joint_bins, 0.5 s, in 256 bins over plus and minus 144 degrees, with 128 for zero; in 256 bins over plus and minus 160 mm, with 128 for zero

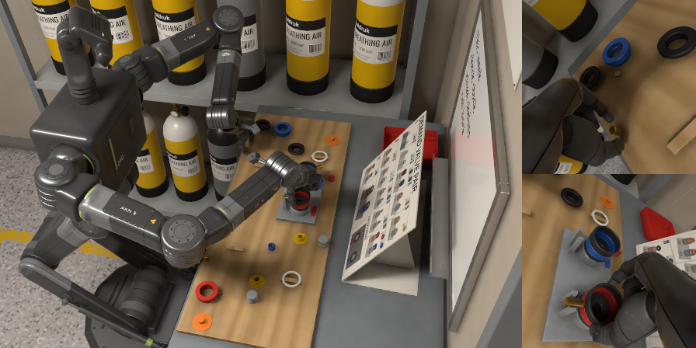R joints 82 14 -80 74 84 -57 -11, 545 68 905, 0 0 -100, 37 93 0, 35, tips 15 13 124, 15 81 125, 6 45 63, -10 42 56, -22 42 51. L joints 106 50 -127 134 64 -100 162, 334 292 856, 0 0 -100, -26 -97 0, 13, tips 15 -27 125, 15 -67 126, 6 -43 74, -10 -40 67, -21 -39 60. Torso joints 268. Base. Camera 735 -979 2049, -19 68 -70, 97 23 -5

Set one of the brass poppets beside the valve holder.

128 128 128 128 128 128 128 105 128 116 129 127 139 129 128 128 128 128 128 128 128 128 128 128 128 128 128 128 128 128 0 128 120 128 128 136 127 128 128 127 128 128 127 128 128 128 128 128 128 128
